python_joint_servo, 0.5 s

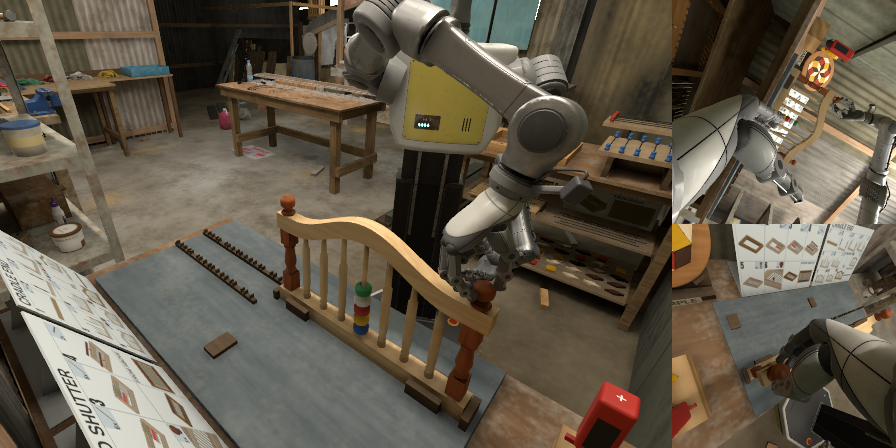R joints 113 14 -113 66 120 -77 147, 708 46 1055, -2 35 -94, 8 -93 -35, 26, tips 15 29 134, 25 71 135, 7 72 135, -11 47 60. L joints -40 10 -5 101 143 -62 18, 260 139 835, 32 -56 77, -84 22 50, 104, tips 9 10 133, 25 -112 135, 6 -113 135, -11 -113 131. Torso joints 771. Base. Camera 1168 -89 1395, -85 -17 -49, -20 98 2
right.servo_j([1.966, 0.248, -1.980, 1.149, 2.100, -1.346, 2.563])
right.gripper.move(0.026)
right.move_thumb(0.015, 0.029, 0.134)
right.move_index(0.025, 0.071, 0.135)
right.move_middle(0.007, 0.072, 0.135)
right.move_ring(-0.011, 0.047, 0.060)
left.servo_j([-0.690, 0.173, -0.094, 1.760, 2.492, -1.076, 0.306])
left.gripper.move(0.104)
left.move_thumb(0.009, 0.010, 0.133)
left.move_index(0.025, -0.112, 0.135)
left.move_middle(0.006, -0.113, 0.135)
left.move_ring(-0.011, -0.113, 0.131)
torso.move(0.771)
base.move(0.000, 0.000, 0.000)

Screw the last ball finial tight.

right.servo_j([1.957, 0.197, -1.986, 1.036, 2.215, -1.437, 2.830])
right.gripper.move(0.029)
right.move_thumb(0.015, 0.027, 0.134)
right.move_index(0.025, 0.073, 0.135)
right.move_ring(-0.011, 0.046, 0.060)
left.servo_j([-0.691, 0.173, -0.094, 1.762, 2.492, -1.075, 0.307])
